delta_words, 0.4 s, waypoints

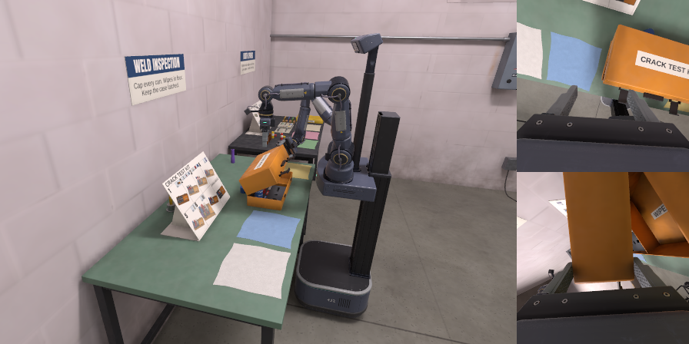R 169 617 1723, -53 17 -83, 48 87 -13, 95. L 41 424 1333, 0 100 -1, 9 1 100, 84. Base. Camera 804, 1 40 92, 100 -2 0

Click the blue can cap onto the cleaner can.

R right 20 down 29 near 5 tipaway 3 tipleft 11 close 3 L left 23 down 23 away 50 tipaway 0 close 4 B500500500
